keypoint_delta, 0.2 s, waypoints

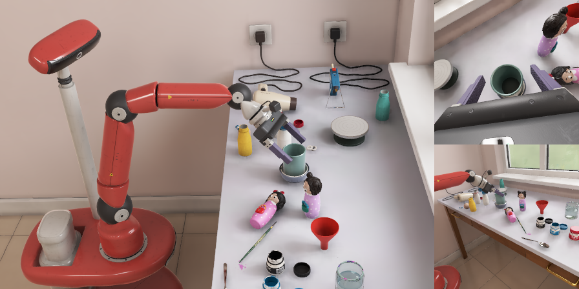R 136 1072 1451, 68 64 -35, -46 0 -89, 98. Camera 1942, -5 58 81, 100 8 0

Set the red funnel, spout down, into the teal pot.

R503477479502500503498499495
